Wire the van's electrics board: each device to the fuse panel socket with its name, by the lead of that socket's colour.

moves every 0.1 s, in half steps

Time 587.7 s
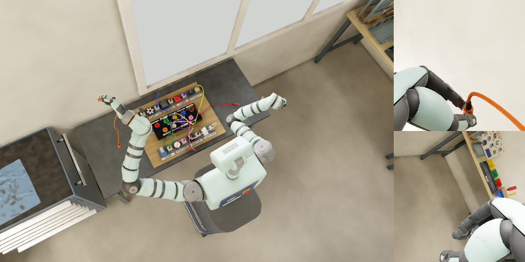C570 R660908435516597480579500561011t513523604i513555605m505537562e589917415 L422790384414530541522595477002t514470605i513450606m506462552e452842303

B491540500
B493532500
B495523500
B497514500
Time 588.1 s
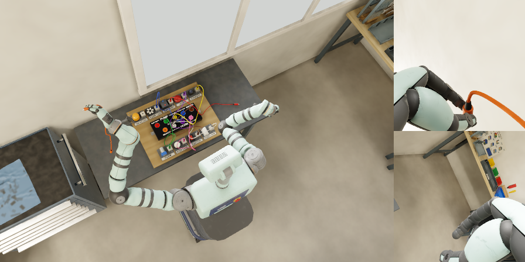C570 R649908425516597480579500561011t513523604i513555605m505537562e578917405 L411789374414529541521595477002t514470605i513450606m506462552e441842293

hold
hold
hold
hold
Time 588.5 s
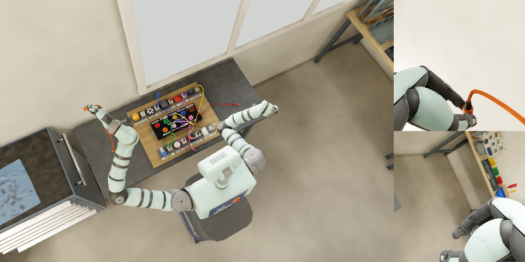C570 R649909425516597480579500561011t513523604i513555605m505537562e577917404 L411789375414529541521595477002t514470605i513450606m506462552e440842292

hold
hold
hold
hold
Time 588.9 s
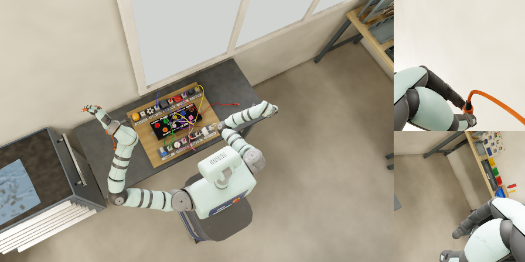C570 R648908424516597480579500561011t513523604i513555605m505537562e576917404 L410789374414529541521595477002t514470605i513450606m506462552e440842292

hold
hold
hold
hold
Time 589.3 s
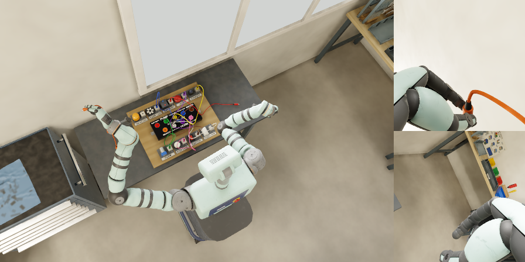C570 R648908424516597480579500561011t513523604i513555605m505537562e576917404 L411789374414529541521595477002t514470605i513450606m506462552e440842292

hold
hold
hold
Lt501488496
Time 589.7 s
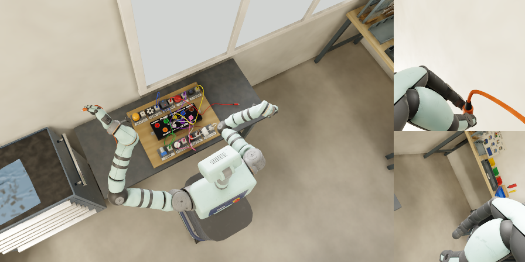C570 R648908424516597480579500561011t513523604i513555605m505537562e576917404 L411789374414529541521595477002t514470605i513450606m506462552e440842292

hold
hold
hold
hold
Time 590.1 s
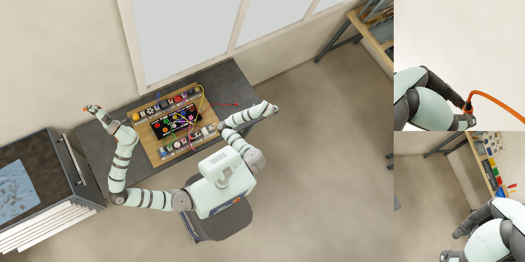C570 R648908424516597480579500561011t513523604i513555605m505537562e576917404 L411789374414529541521595477002t513470605i513450606m506462552e440842292

hold
hold
hold
hold
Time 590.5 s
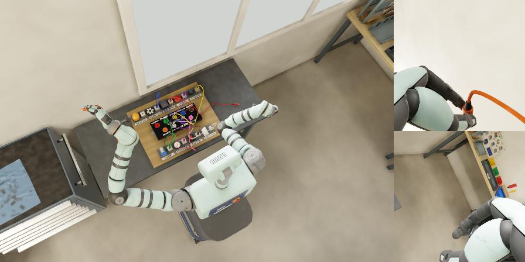C570 R648908424516597480579500561011t513523604i513555605m505537562e576917404 L411789374414529541521595477002t513470605i513450606m506462552e440842292

hold
hold
hold
hold
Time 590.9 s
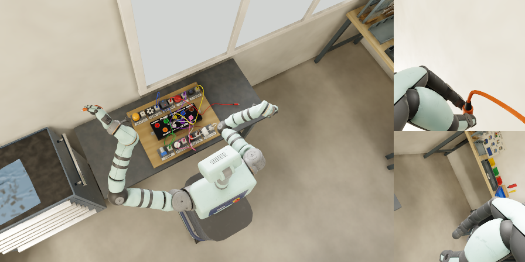C570 R648908424516597480579500561011t513523604i513555605m505537562e576917404 L411789374414529541521595477002t513470605i513450606m506462552e440842292

hold
L516514503
L529536513
L545560522
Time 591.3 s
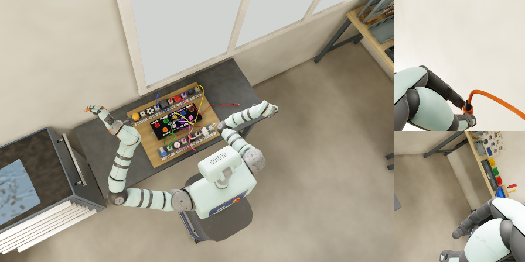C570 R648908424516597480579500561011t513523604i513555605m505537562e576917404 L414793376414529541521595477002t513470605i513450606m506462552e439844292

L557578527t501486495i502515495
L559586530497506494500t501484494i503517494
L558590528494512486500t502482492i504519492e495512509
L555592526489520479500t503480491i504521491e497508503
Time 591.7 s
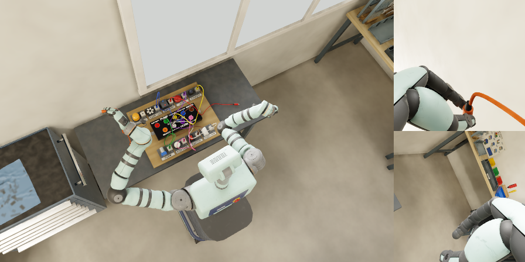C570 R648908425516597480579500561011t513523604i513555605m505537562e576917404 L426813382417534544524594474001t512470604i514451606m506462552e438847294

L554592524485524472500t503478490i503523489e496508499
L549590523486526468500t504476489e496510499
L549592523487526467500t504477490e496512502
L546594523489524468500i504523489e496512502
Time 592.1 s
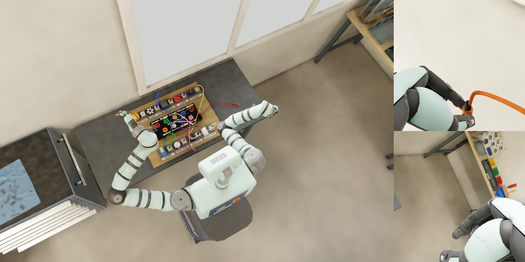C570 R648908424516597480579500561011t513523604i513555605m505537562e576917404 L438835388436555554537583459001t512470604i514451606m506462552e437850293

L548594525490524467500e493516505
L548594525490524464500e493520510
L548594525490522464500e493518510
L545594525490520464500
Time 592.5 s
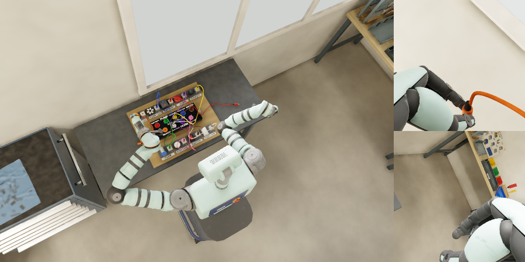C570 R648908424516597480579500561011t513523604i513555605m505537562e576917404 L449858394463573558549568445001t512470604i514451606m506462552e435853294

L547596526491520462500
L547596526494518462500
L545596525494516462500
L546596523494516462500
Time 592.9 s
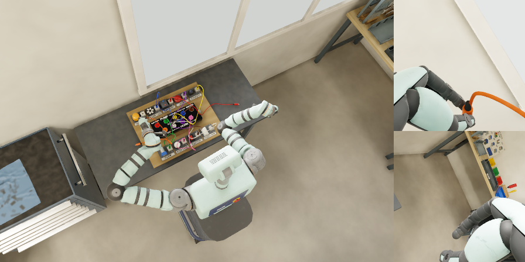C570 R648908424516597480579500561011t513523604i513555605m505537562e576917404 L460880400493583556558549435001t512470604i514451606m506462552e433860299

L548596525494514462500
L547596526495512461500
L544598526495512461500e497552530
L545598525495510461500
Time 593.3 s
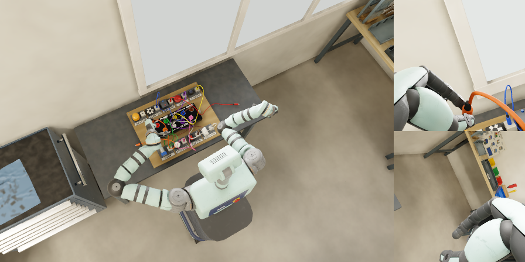C570 R648908424516597480579500561011t513523604i513555605m505537562e576917404 L471903406524582551562528427001t512470604i514451606m506462552e432871305

L545600525495508461500
L544600523495506461500t506477490
L539598519497504462500
L529584516499502472500e511564518
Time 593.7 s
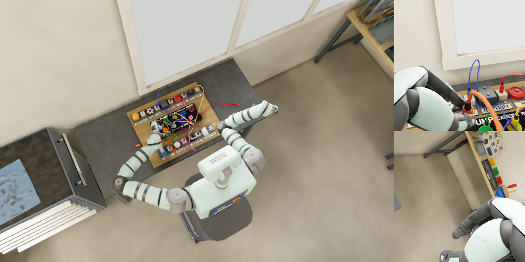C570 R648908425516597480579500561011t513523604i513555605m505537562e576917404 L481926412550573546564505423001t513470604i514451606m506462552e434888311

L519564509499500483500
L511542502498500490500
L504526498t502483493i502516493
L501510499t501489496i501510496
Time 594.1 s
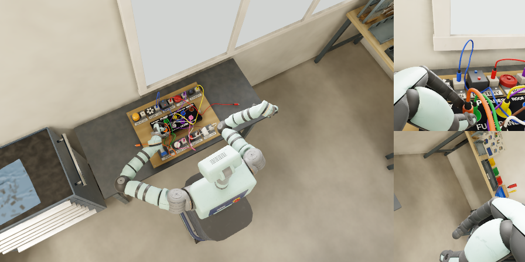C570 R648908424516597480579500561011t513523604i513555605m505537562e576917404 L484937413557569545564498423001t514470604i513451606m506462552e435896313

L501500499t501488496
Lt501489496
Li502512496
hold
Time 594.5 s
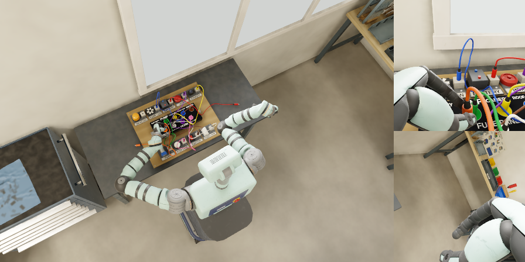C570 R648908424516597480579500561011t513523604i513555605m505537562e576917404 L484937413556569545564499423001t514470604i513450606m506462552e435896313

hold
L499496499
hold
hold
hold
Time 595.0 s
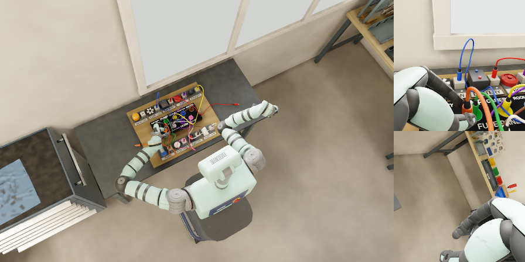C570 R648908424516597480579500561011t513523604i513555605m505537562e576917404 L484937413556569545564499423001t514470604i513450606m506462552e435896313

L500510497500500503500
L501524496500500506500
L500534494500500508500t500489496
L500538494500500508500
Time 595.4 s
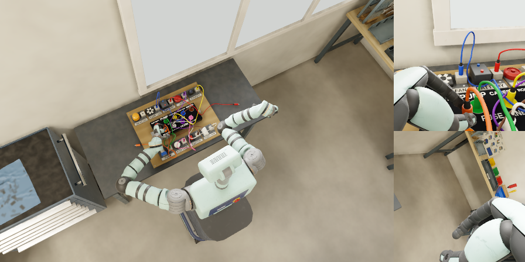C570 R648908424516597480579500561011t513523604i513555605m505537562e576917404 L484944413553572545564502423001t514470604i513450606m506462552e436899313

L501530496
L501520499500498503500
L501512499
L501508499
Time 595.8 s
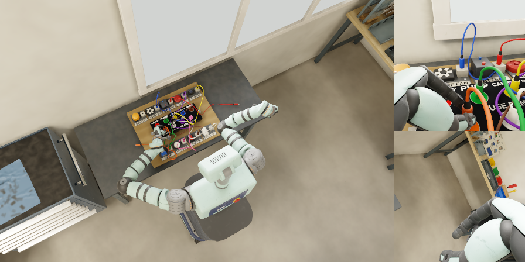C570 R648908424516597480579500561011t513523604i513555605m505537562e576917404 L484948413551572546564503423001t514470604i513450606m506462552e437904312

L501506496
L501506496
L503506497t500487496i503515495
Lt500485495i503517494
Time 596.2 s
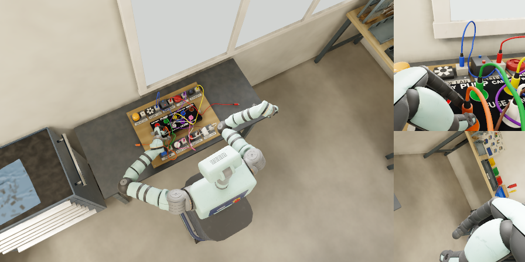C570 R649908424516597480579500561011t513523604i513555605m505537562e576917404 L484949412551572546564503423001t514470604i514450606m506462552e438905312

L501502499t500483494i503520493
Lt501481492i503522491
Lt501478490i504525488
L500504497
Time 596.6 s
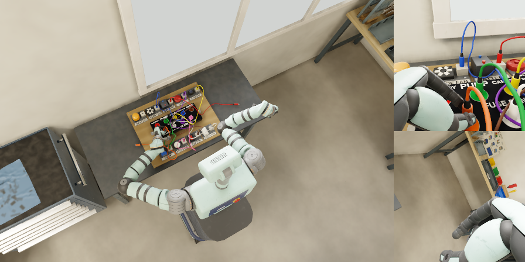C570 R648908424516597480579500561011t513523604i513555605m505537562e576917404 L484949412551572546564503423000t514469604i513450606m506462552e438905312

L500506497
L501508496
L503510497
L503512497
